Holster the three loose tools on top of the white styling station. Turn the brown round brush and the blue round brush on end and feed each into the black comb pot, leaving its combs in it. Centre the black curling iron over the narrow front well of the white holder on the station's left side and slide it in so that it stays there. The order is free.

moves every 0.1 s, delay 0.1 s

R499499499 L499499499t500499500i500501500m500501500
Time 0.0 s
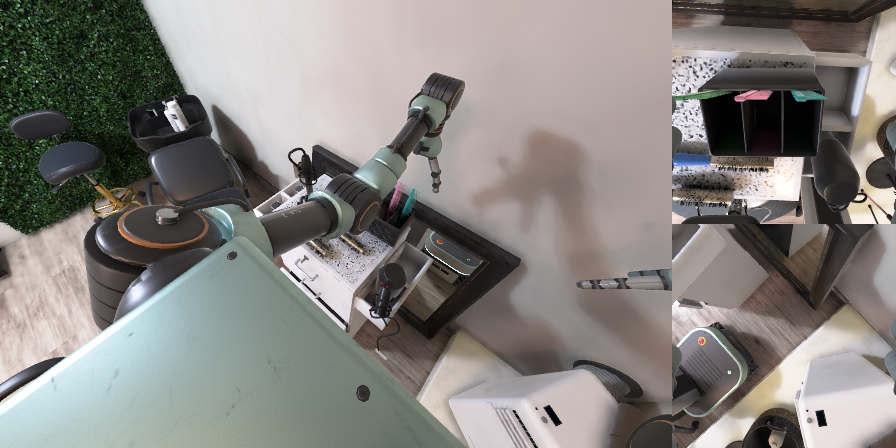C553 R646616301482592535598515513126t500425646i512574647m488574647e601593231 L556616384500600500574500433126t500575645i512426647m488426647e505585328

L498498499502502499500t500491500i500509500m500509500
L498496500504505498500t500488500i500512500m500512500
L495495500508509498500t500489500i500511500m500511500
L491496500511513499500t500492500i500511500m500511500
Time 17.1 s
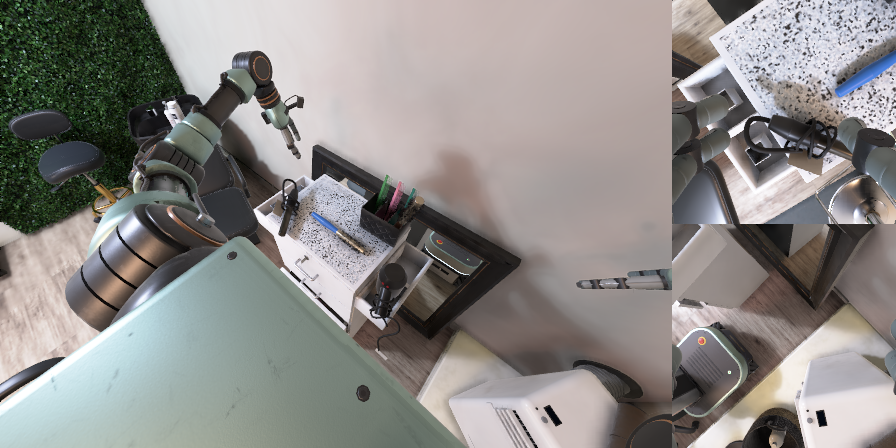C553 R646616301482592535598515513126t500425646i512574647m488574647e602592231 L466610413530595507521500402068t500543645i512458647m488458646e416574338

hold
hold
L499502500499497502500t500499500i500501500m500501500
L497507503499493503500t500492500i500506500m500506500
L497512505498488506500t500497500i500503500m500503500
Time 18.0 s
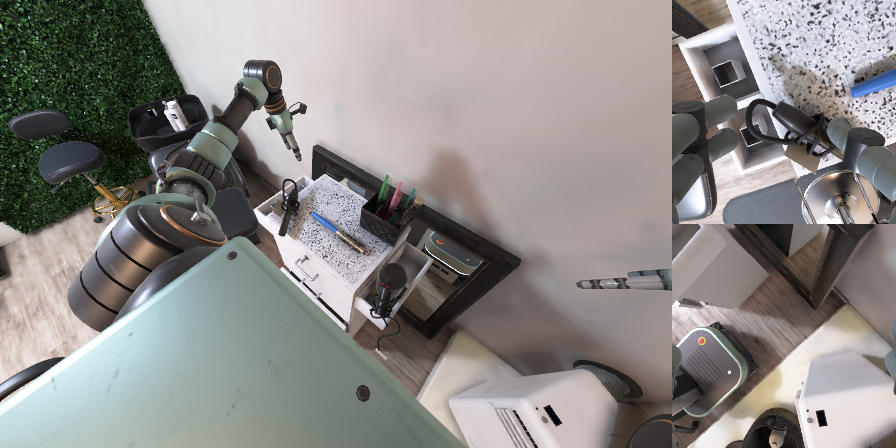C553 R646616301482592535598515513126t500425646i512574647m488574647e602592231 L464620417514599508548500413044t500530644i512468646m488468646e429583341

L498526501497478514500t500509501m500494501
L500527498498479515500
L501526496499480516500
L503526493500480518500
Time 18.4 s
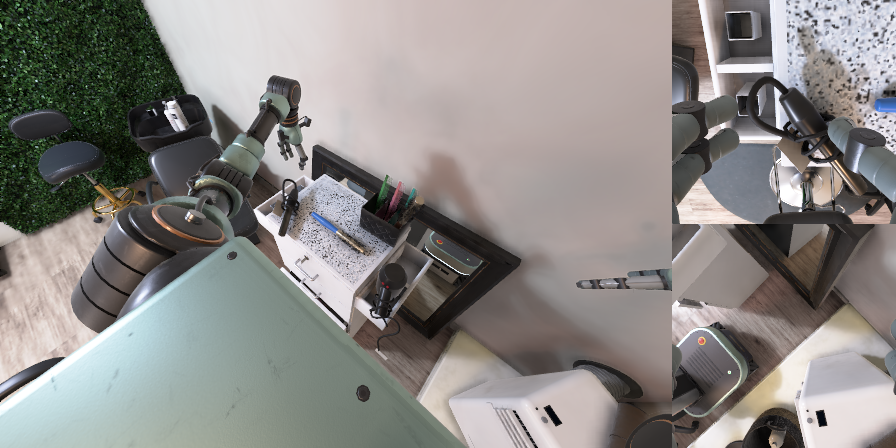C553 R646616301482592535598515513126t500425646i512574647m488574647e602593231 L462632418491600504574509433057t500537645i512463646m488463647e443590341

L505523491501481518500
L508521489502482519500
L510518489504483520500
L514515488507485521500
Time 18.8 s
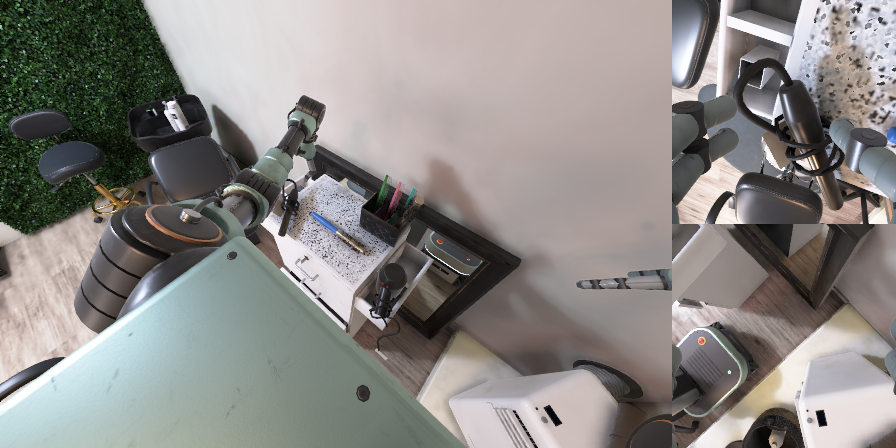C553 R646616301482592535598515513126t500425646i512574647m488574647e602592231 L465642415464593499584531456057t500538645i512463646m488463647e459594340

L516512487509487521500
L519507487511489522500
L520502488512492521500
L518500490513495519500
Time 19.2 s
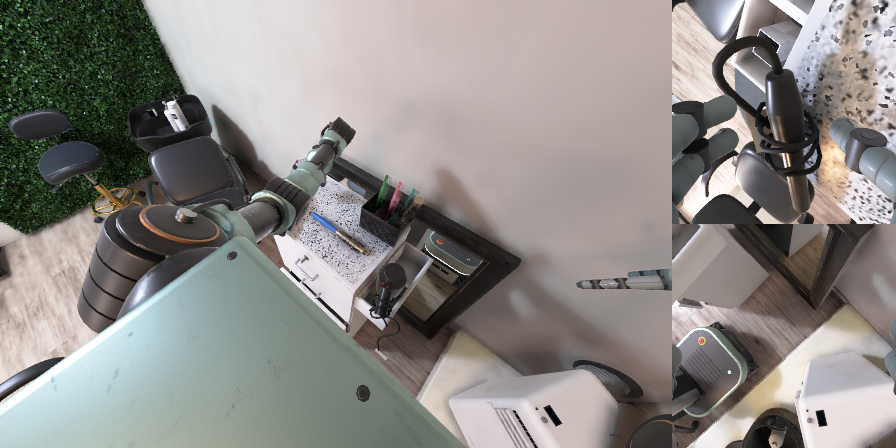C553 R646616301482592535598515513126t500425646i512574647m488574647e602593231 L472647410437578501576561478057t500538645i512463646m488463647e475596336

L512501493513497515500
L503504496510499510500
L495505498506500506500
L494504499503500503500
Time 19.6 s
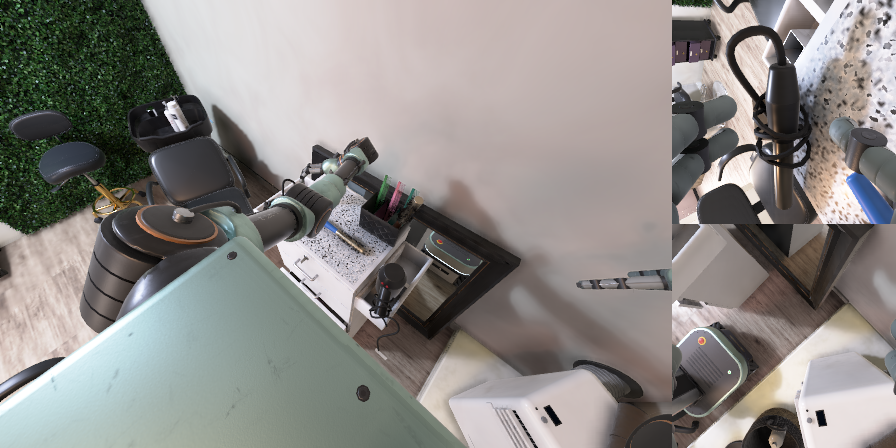C553 R646616301481592535598515513126t500425646i512574647m488574647e601593231 L475648408423563510563578492057t500538645i512463646m488463647e481597333

hold
hold
L499498498
hold
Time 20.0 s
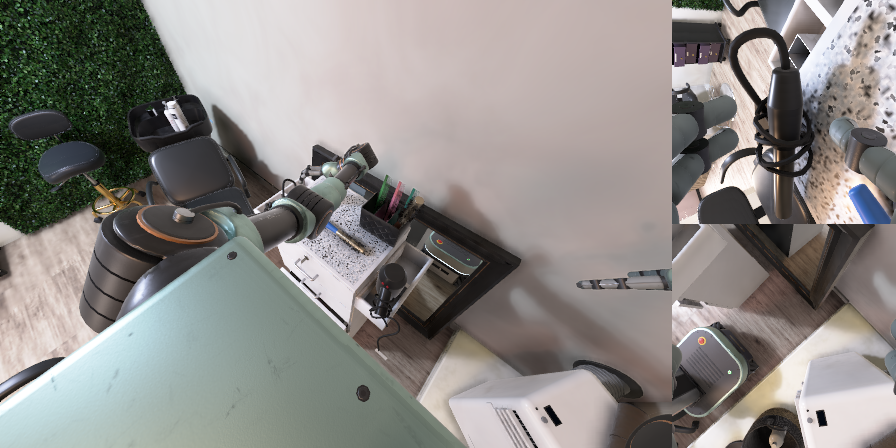C553 R646616301482592535598515513126t500425646i512574647m488574647e602593231 L475649408422562511561579493057t500538645i512463646m488463647e482597333

hold
hold
hold
L498499498
L497499498
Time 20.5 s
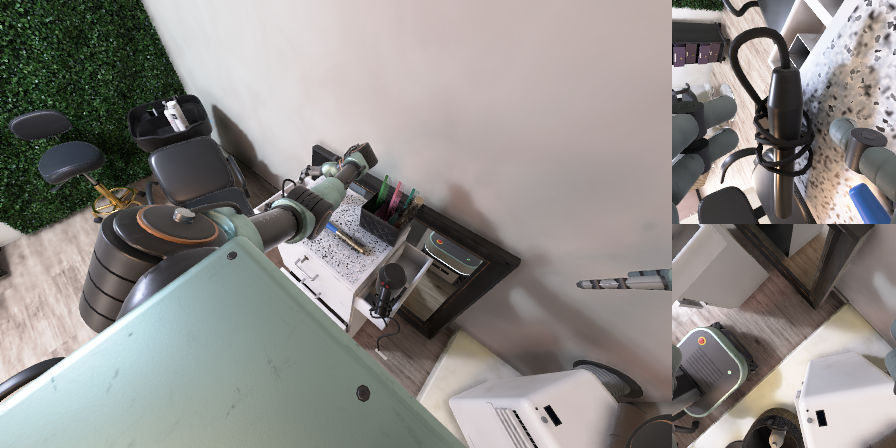C553 R646616301482592535598515513126t500425646i512574647m488574647e602593231 L474649408422562511561579493057t500538645i512463646m488463647e481598333

hold
hold
hold
L496501499500499500500t500495500i500505500m500505500
L492504500501499499500
